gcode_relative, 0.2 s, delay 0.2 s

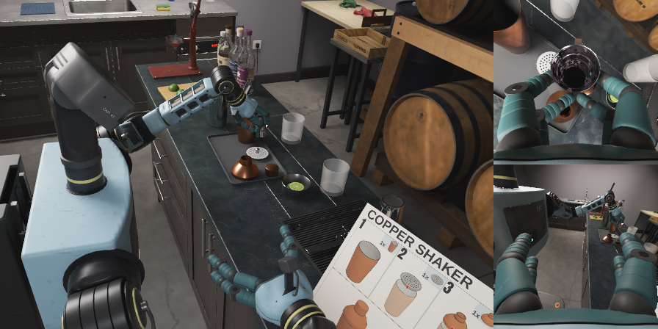R 306 -183 309, -19 98 -7, 98 19 10, 112, tips 19 -66 131, 19 66 131, -19 66 131, -19 -66 131. L 539 495 163, 57 16 -80, 59 -76 27, 37, tips 19 26 131, 19 -27 131, -19 -9 127, -19 9 127. Base. Camera 131 -642 812, 26 79 -55, 96 -28 6

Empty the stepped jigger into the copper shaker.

T2 G91 G1 X11.0 Y30.7 Z8.1 A-1.4 B0.5 C7.4 S22.6
T2 M100 (thumb) 0.0 0.1 1.0
T2 M100 (middle) 0.0 1.1 -0.6
T2 M100 (ring) 0.0 -1.1 -0.6
